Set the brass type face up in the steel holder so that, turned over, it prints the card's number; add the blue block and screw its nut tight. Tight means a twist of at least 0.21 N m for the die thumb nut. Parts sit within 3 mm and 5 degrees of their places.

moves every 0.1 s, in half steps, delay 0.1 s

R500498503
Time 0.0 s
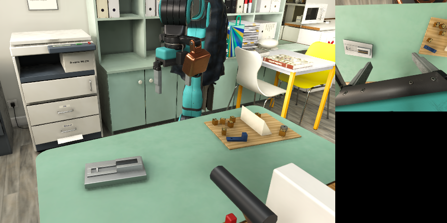C525 R508575442500600500579500562110

R502498504
R505500507498502499500
R516504518497506498500
R532510530494510495460
R553520549489516494460
R572528567485522490460
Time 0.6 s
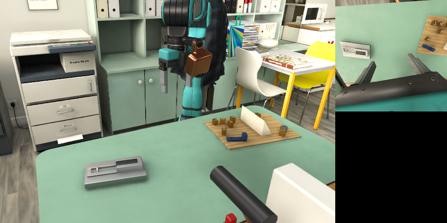C525 R511576444502600499581500559089

R588536582480526490462
R598538589479530488500
R602542593476532489500
R604542594476532489500
R604542594476530489500
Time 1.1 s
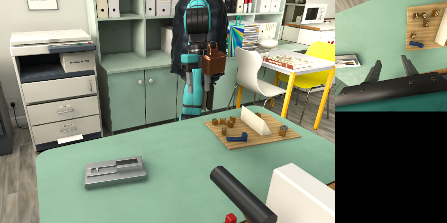C525 R533586464507598481592501538044

R601542592476530491500
R591538584478528493500
R580534573479526494500
R572530564482522494500
R566526559484520495500
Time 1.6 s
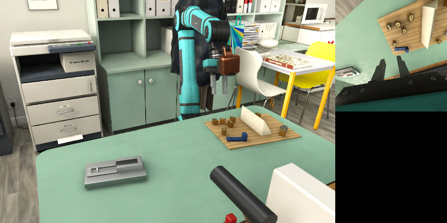C525 R554595483505592462599501516032

R559522554485518496500
R554520548487516497500
R553520546488514499500
R551516545488514499500
R551516545487516500500
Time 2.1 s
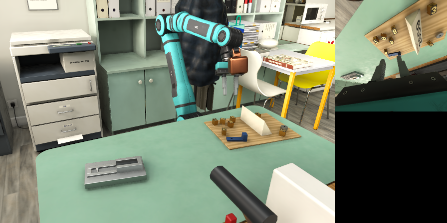C525 R568601495500587452600500502032

R551514542488516499500
R549516541490514500500
R543520536492512501500
R535528530492510501500
R524534519
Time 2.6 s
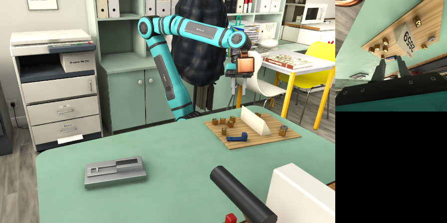C525 R579605504494583444599501490032

R511534509
R503526502
R502514501
hold
hold
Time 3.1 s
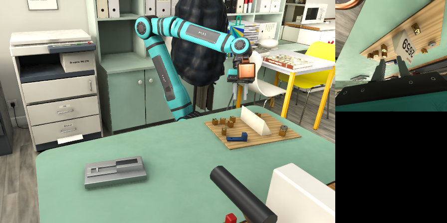C525 R581611506493582443599500488032

hold
R498498499500504500500
R497498495500508500500
R493500487503522500500
R488500480503536500500
R482500468503554500500
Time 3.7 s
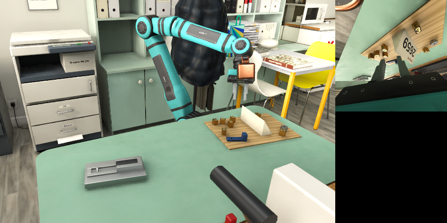C525 R580611505490582444598500483032

R476498459503568500496
R473500453504578498500
R471498452504580498500
R470500454504580498500
R472500455503578500500
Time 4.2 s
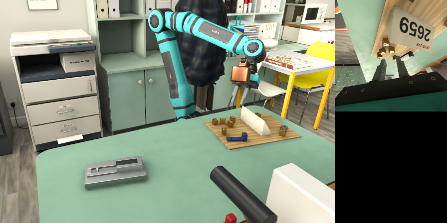C525 R575611496465584458576499435028

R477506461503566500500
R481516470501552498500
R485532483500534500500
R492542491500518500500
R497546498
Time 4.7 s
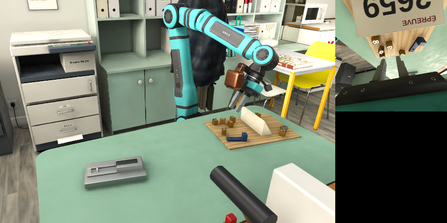C525 R570614488452585481537500407028

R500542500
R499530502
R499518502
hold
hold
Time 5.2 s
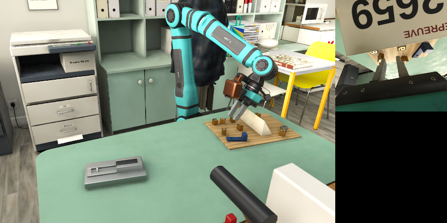C525 R569623487451585482535500406028

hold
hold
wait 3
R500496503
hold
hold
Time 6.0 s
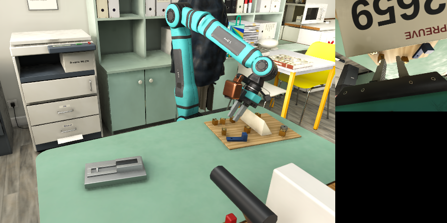C525 R569623487451585482535500406028

hold
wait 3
R499486502
R498472503
R498444503
R499424502
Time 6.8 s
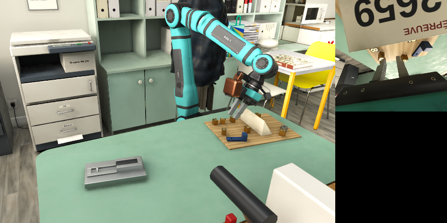C525 R569620487451585482535500406028

R500428500
R499450502
R499474502
hold
hold
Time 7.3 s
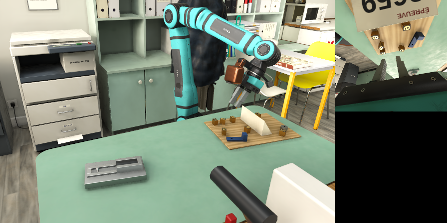C525 R569608487451585482535500406028

hold
R504498495502500494500
R513500487505500484504
R531512473513502464500
R548528461519502446500
R557546453524502437500
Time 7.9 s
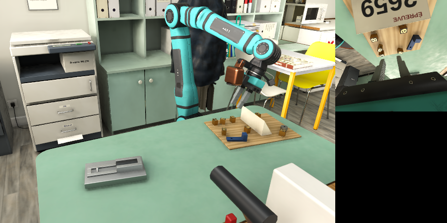C525 R572609485460590485535500406032

R556560455521500438500
R539560467516500454500
R521550483508500473500
R508532496
R502518501
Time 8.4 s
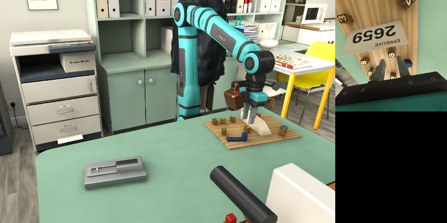C525 R583621476498600500534501406032

R500508500
hold
hold
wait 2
R500502503
R500508503
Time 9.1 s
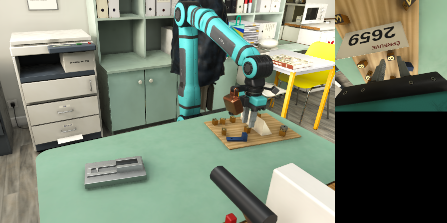C525 R583624476499600500534500406032

R500520503498502499500
R502528501
R502526501
R502516501
R499506502
